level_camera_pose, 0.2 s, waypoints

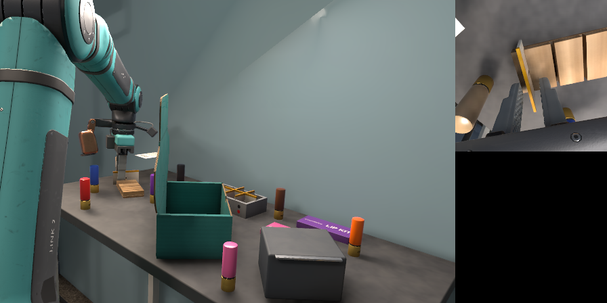R -300 291 1048, -5 100 -3, 43 0 -90, 22. Base. Camera 329, 1 19 98, 100 -6 0
R425573512495600497543500410022 B500500500

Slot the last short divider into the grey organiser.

R425573512495600497544500410000
